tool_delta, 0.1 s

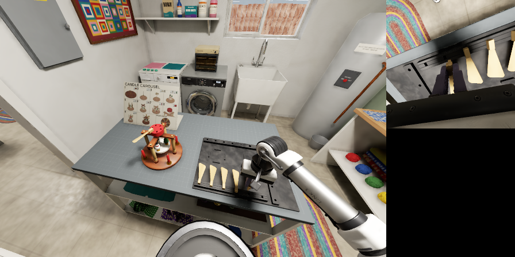R 237 530 250, -1 100 -3, -94 0 34, 11. Base. Camera 1441, 0 66 75, 100 0 0

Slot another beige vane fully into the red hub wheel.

R496546471498500530489 B500500500
